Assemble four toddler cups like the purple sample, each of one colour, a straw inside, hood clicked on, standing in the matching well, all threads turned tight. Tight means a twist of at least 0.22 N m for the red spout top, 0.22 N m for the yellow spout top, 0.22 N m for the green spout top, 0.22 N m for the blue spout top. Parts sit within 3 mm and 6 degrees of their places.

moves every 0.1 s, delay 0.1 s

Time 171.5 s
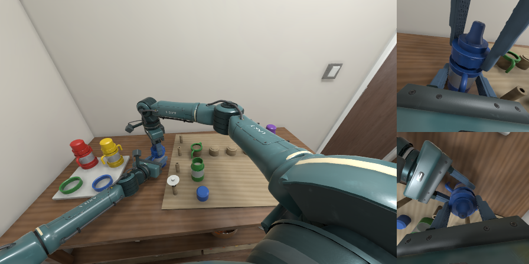C535 R449603366500600500449500586056e518546338 L450617368525531592597499474057e405579253 E465534

R501501500499556499500
R500500500499555499500
R500500500499555499500
R500500499499555499500
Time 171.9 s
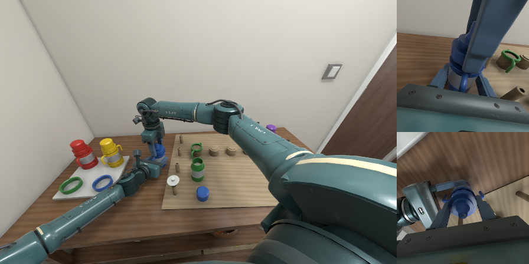C535 R449604366500600500529500596057e518545338 L450617368525531592597499474057e405579253 E465534

R500500499499556499500
R500500499499555500500
R500500500500555500500
R500500500499555500500
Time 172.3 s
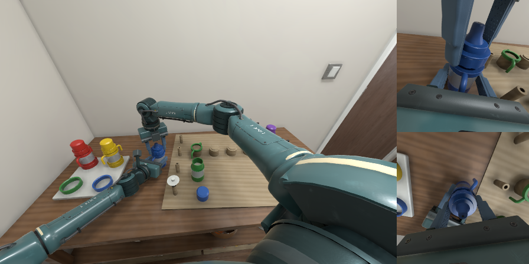C535 R449604366500600500590500543056e518546338 L450617368525531592597500474057e405579253 E465534

R500501500499556500500
R500501500499555499500
R500501500499555499500
R501501500500555500500
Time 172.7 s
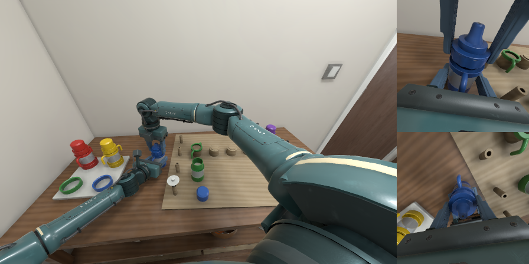C535 R449604366500600500593500463056e518546338 L450617368525531592597499474057e405579253 E465534

R501500500500555500500
R501501500499555500500
R500501500499556499500
R500501500499543499500
